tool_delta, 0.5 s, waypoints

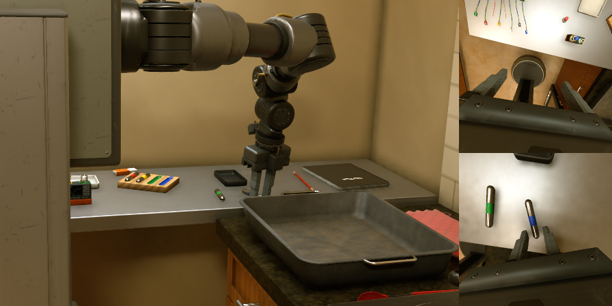R 92 520 1762, -11 98 14, 78 0 62, 30. L -461 225 1530, 0 100 0, 95 0 30, 110. Camera 537, 1 23 97, 100 -4 0

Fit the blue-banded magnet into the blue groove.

R500500500500500500470 L500500500
